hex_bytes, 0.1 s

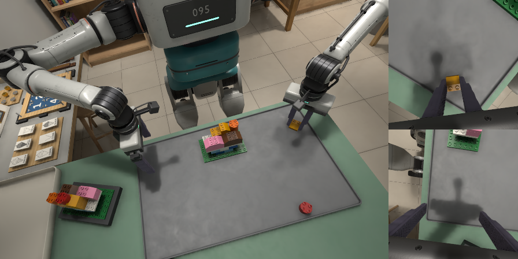R -243 588 294, 0 100 0, 22 0 -98, 128. L 274 667 406, 0 100 0, -82 0 57, 30. Base. Camera 1470, -13 84 52, 99 15 0

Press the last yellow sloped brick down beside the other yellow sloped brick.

8008008008008008000008338307537FF80082BFFF800800800
